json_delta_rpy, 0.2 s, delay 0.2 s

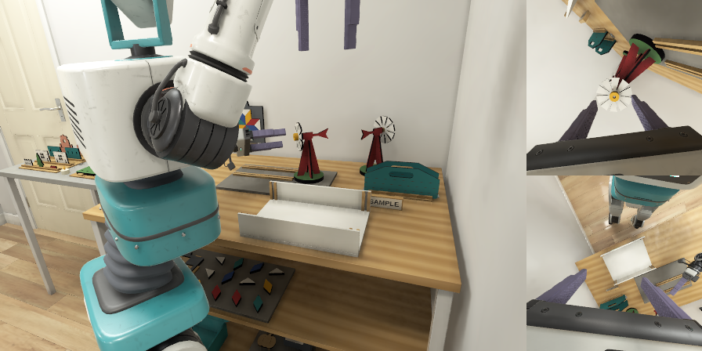R 431 -87 1302, 0 0 -100, 0 100 0, 128. L 595 311 983, 91 -42 0, 30 65 -70, 80. Base. Camera -111 -643 1311, 50 78 -37, 82 -56 -7

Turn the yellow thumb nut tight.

{}
